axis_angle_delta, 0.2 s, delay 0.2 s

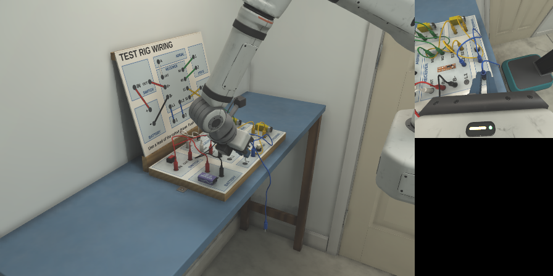R 514 107 888, -12 -68 -72, -99 17 1, 10. Base. Camera 138 908 1346, 48 -77 -43, -85 -53 0

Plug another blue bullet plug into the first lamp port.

position: 0.0 0.0 0.0; gripper: 0.0
base: 0.0 0.0 0.0
